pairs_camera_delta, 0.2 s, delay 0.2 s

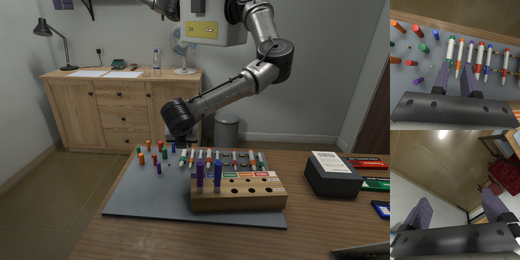R -532 -500 897, 0 88 47, 71 33 -63, 94. L -35 36 738, 6 40 92, 100 3 -7, 25. Camera 1279, 0 -88 -47

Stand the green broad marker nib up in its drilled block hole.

R: position x=+0 y=+0 z=+0 | L: position x=-11 y=+37 z=+44 rotation rx=+6.0 ry=+1.0 rz=+0.5
